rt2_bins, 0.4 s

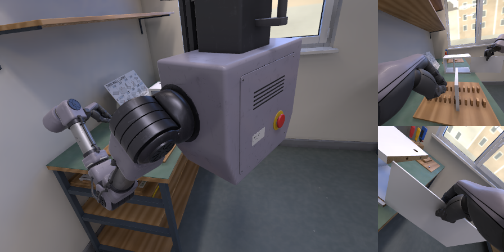R 564 -566 953, 12 -10 -99, 57 -81 15, 0, tips 15 42 124, 21 54 125, 5 52 125, -12 43 55, -28 41 51. L 583 98 1057, -3 -66 -75, -76 50 -42, 0, tips 14 -39 123, 20 -48 125, 5 -50 124, -11 -51 122, -37 -88 109. Base. Camera -274 383 1417, 67 -57 -47, -69 -72 -11

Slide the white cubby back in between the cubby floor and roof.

0 125 131 128 126 131 121 255 128 128 128 128 128 128 128 128 128 128 128 128 128 128 128 128 128 128 128 128 128 255 128 128 128 128 128 128 128 128 128 128 128 128 128 128 128 128 128 128
